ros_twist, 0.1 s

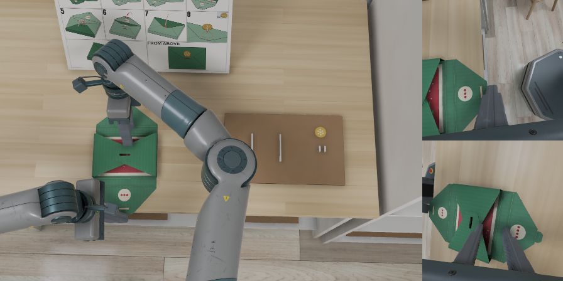R 659 -287 22, -32 11 -94, 88 -32 -34, 41. L 464 -205 12, -11 -32 -94, -95 31 1, 0. Base. Camera 219 -338 1335, 26 -10 -96, -35 -94 0

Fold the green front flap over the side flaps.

right_twist: {linear: {x: 0.000, y: 0.000, z: 0.000}, angular: {x: 0.00, y: 0.00, z: 0.00}}
right_gripper: {position: 0.042}
left_twist: {linear: {x: 0.016, y: -0.005, z: 0.069}, angular: {x: 0.02, y: 0.07, z: 0.12}}
left_gripper: {position: 0.000}
cmd_vel: {linear: {x: 0.000, y: 0.000}, angular: {z: 0.00}}
